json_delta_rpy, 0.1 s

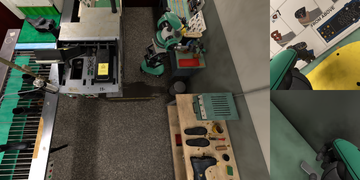R 709 -251 808, -5 -31 -95, 99 -17 0, 16, tips 17 25 107, 17 69 107, 6 44 74, -10 40 66, -21 39 59. L 588 305 826, 0 0 -100, -98 18 0, 96, tips 15 12 123, 23 -106 124, 6 -106 125, -10 -40 66, -21 -39 60. Base. Camera -711 -1116 2448, 7 26 -96, 98 -21 1

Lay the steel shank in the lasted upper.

{"right": {"position": {"x": 2.0, "y": 0.3, "z": -8.7}, "rotation": {"roll": -0.1, "pitch": 0.5, "yaw": -0.5}}}
